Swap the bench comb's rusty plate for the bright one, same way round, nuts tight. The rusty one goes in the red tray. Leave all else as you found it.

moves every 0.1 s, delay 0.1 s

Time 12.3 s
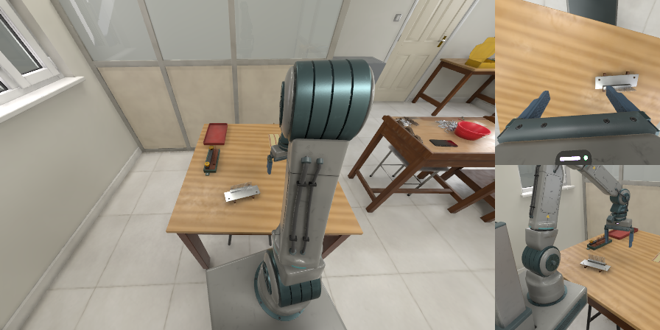C545 R536633375500600501404500471110e521525304

hold
B500500502
B500500508
B499500516
B498500525
B498500533
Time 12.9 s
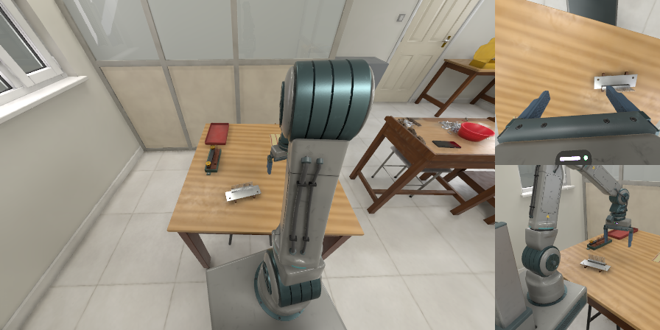C545 R536633375500600501404500471110e521525304

R499500500 B498500541
B498500548
B497500554
B497500560
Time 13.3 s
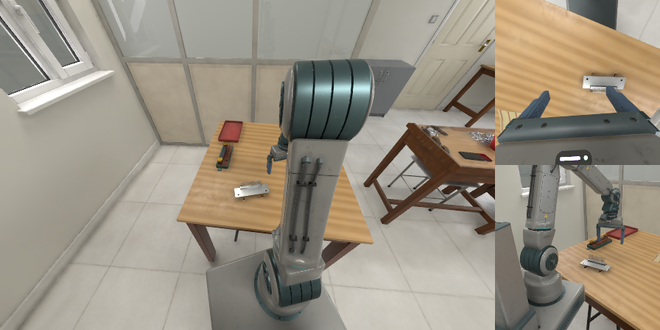C545 R536633375500600501404500471110e521525304

B496500566
B496500572
B496500577
R499500500 B496500581
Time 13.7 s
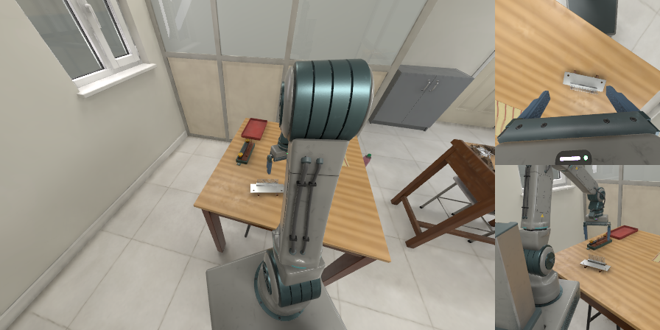C545 R536633375500600501404500471110e520525304

R499500500 B496500584
B495500587
B495500589
B495500590
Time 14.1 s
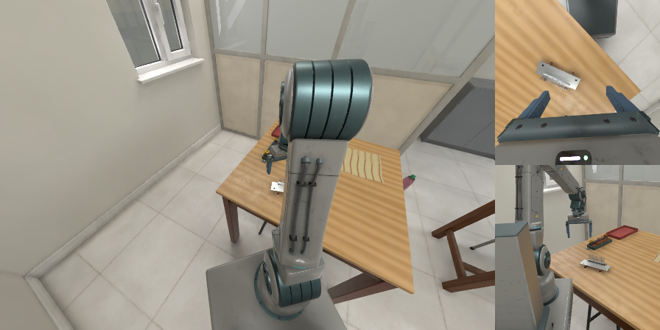C545 R535633375500600501404500471110e520525303

B495500591
B495499590
B495499589
B496499586
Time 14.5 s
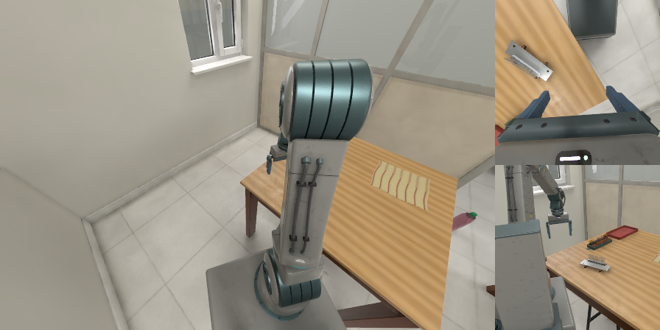C545 R535633375500600501404500471110e520525304

B496499583
B496499580
B496500576
B496500570
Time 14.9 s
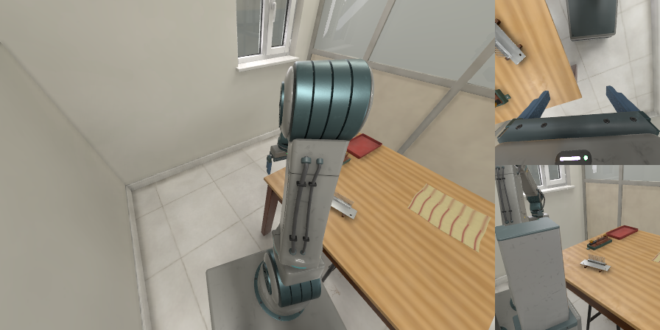C545 R535633375500600501404500471110e520525304

B496500564
B496500558
B497500553
R501500500 B498500545
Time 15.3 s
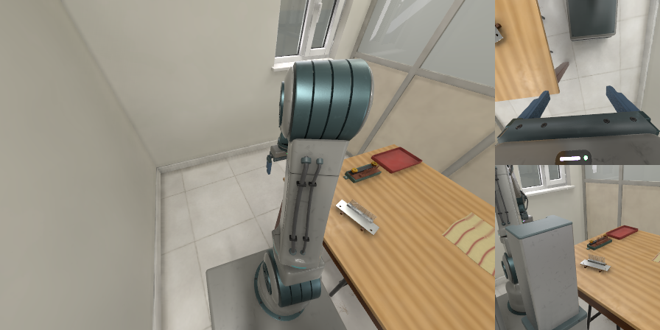C545 R535633375500600501404500471110e521525304

B498500538
B498500529
B499500522
B500500513
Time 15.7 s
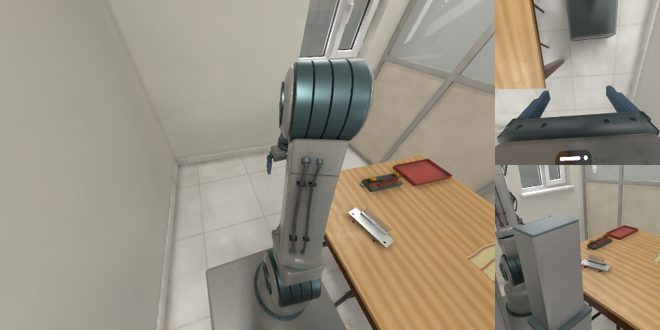C545 R536633375500600501404500471110e521525304

R501500501 B500500506
hold
hold
hold
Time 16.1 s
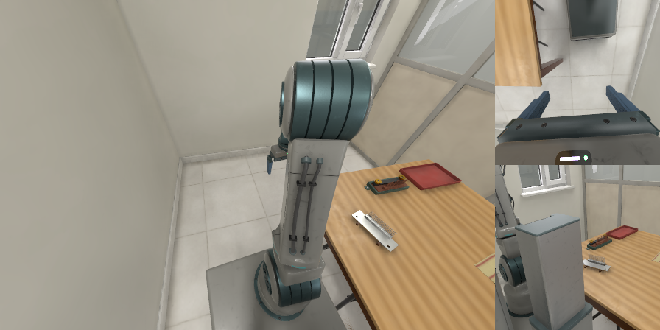C545 R536633376500600501404500471110e521525304

hold
B505500500
B515500500
B527500500
B537500500
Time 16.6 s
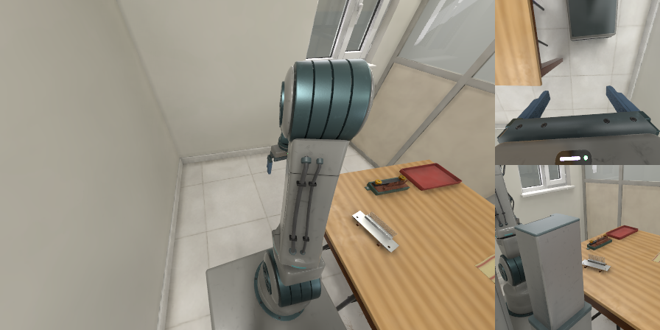C545 R536633376500600501404500471110e521525305

B546500500
B555500500
B562500499
B567500499
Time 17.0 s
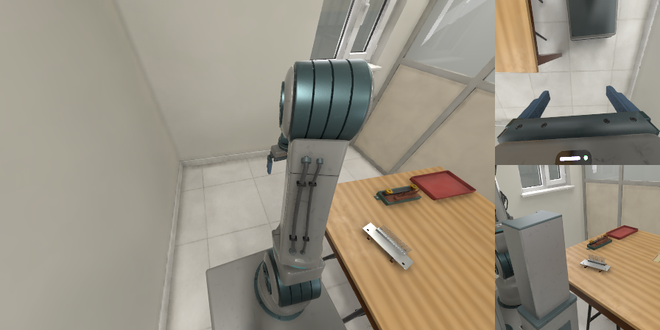C545 R536633376500600501404500471110e521525304

B570500499
B571500500
B571500500
B569500500
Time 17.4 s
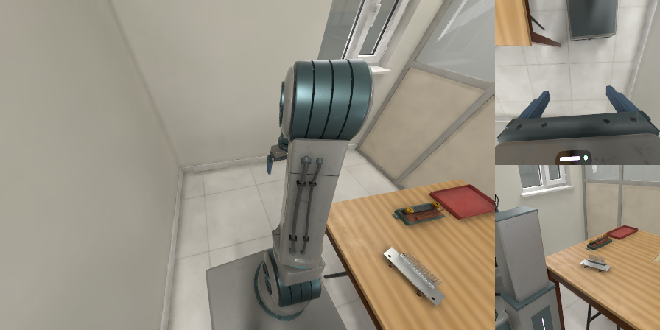C545 R536633375500600501404500471110e520525307

B566500499
B560500499
B553500499
B544500500
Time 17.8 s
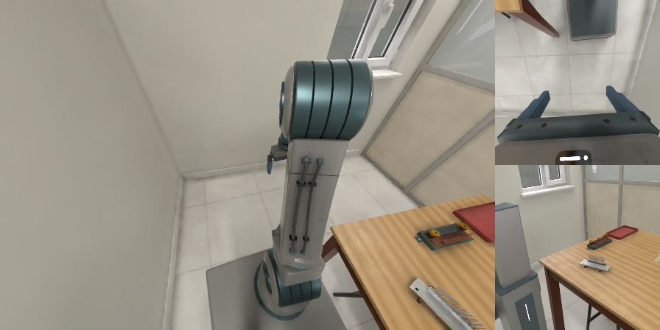C545 R536633375500600501404500471110e521525306

B535500500
B525500500
B514500500
B505500499
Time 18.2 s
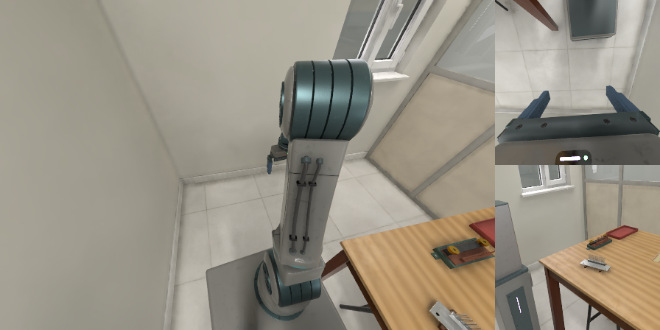C545 R536633375500600501404500471110e521525304

B503500495
B508500489
B514500481
B519499475
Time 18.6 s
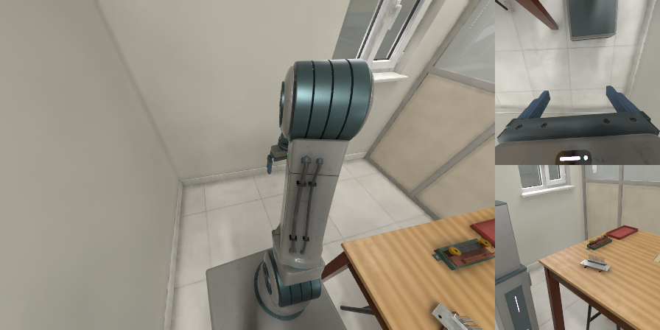C545 R536633376500600501404500471110e521525305

R501500500 B524499469
B528499464
B533499459
B537498452
